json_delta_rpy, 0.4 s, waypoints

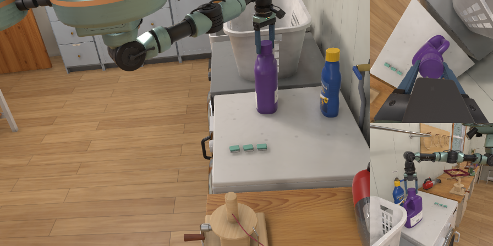R 499 406 1114, 0 0 -100, 80 60 0, 57. Camera 381 -1085 1777, -14 83 -55, 99 7 -14

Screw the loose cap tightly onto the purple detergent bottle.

{"arm": {"position": {"x": -0.3, "y": -0.4, "z": 5.0}, "rotation": {"roll": 0.1, "pitch": -0.2, "yaw": 0.0}, "grip": 0.59}}
